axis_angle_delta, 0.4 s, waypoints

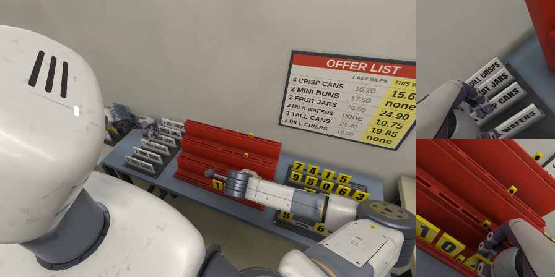R 478 -75 872, 3 1 -100, 100 -1 3, 2, tips 15 37 124, 24 54 125, 6 55 125, -10 42 59, -21 41 54. L 572 412 905, 3 0 -100, -100 1 -3, 25, tips 15 -27 124, 24 -68 125, 6 -67 125, -10 -40 66, -21 -39 60. Base. Camera 25 -206 1571, 64 37 -67, 44 -90 -8

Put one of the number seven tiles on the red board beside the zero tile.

right position: 0.0 0.0 -0.2; rotation: 0.45 -0.89 -0.03 0.1; gripper: 0.0; thumb: 0.0 0.6 -0.2; index: -0.1 -0.3 -0.1; middle: 0.0 -0.3 -0.1; ring: 0.0 0.0 0.1; little: 0.1 0.0 0.0
left position: 0.0 0.0 0.0; gripper: 2.6; thumb: 0.0 0.0 0.0; index: 0.0 0.1 0.0; middle: 0.0 0.0 0.0; ring: 0.0 0.0 0.0; little: 0.0 0.0 0.1
